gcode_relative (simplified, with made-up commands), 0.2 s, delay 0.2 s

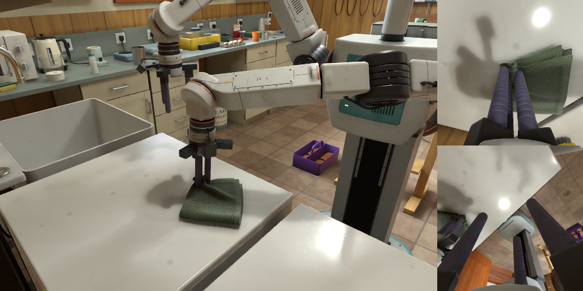R 559 -450 174, 0 0 -100, 0 -100 0, 81. L 651 -233 30, 4 -4 -100, -64 76 -6, 15. Camera 1100 282 488, -63 -63 -46, -70 72 -2

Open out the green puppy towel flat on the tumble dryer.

T2 G91 G1 X-0.6 Y0.2 Z0.0 A-0.3 B-0.1 C0.4 S57.9
